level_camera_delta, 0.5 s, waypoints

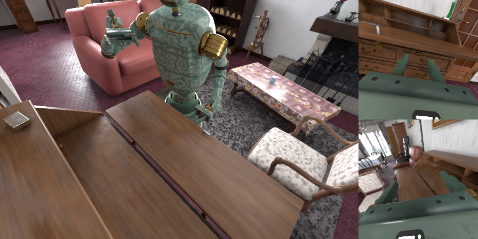R -228 300 765, 43 10 -89, -90 -5 -44, 110. L 117 667 677, -72 -4 -70, -70 1 72, 50. Camera 1406, 4 70 71, 100 -6 0

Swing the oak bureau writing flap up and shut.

R500501500500500500500 L498500499500500500497
